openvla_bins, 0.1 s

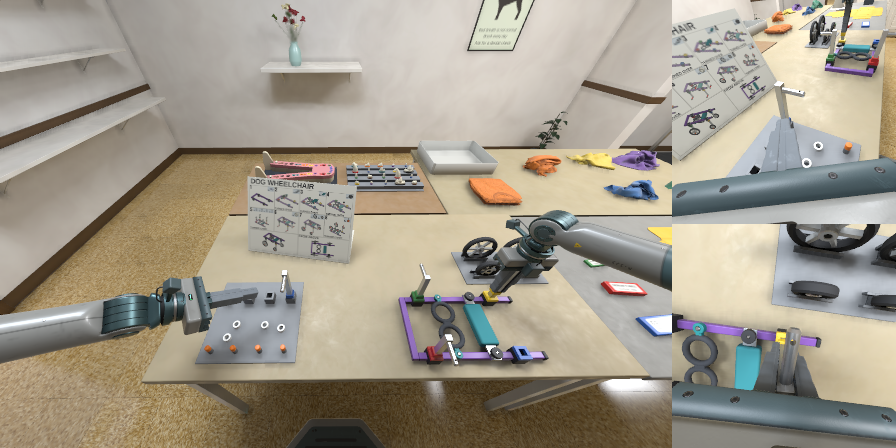R 510 199 702, 0 73 68, 100 0 0, 15. L -234 194 627, 72 4 69, 56 56 -61, 0. Base. Head 0 43. Camera 710, 0 -73 -68

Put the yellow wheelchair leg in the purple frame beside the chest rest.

128 132 132 128 128 128 1 128 128 128 128 128 128 0 128 128 128 128 128
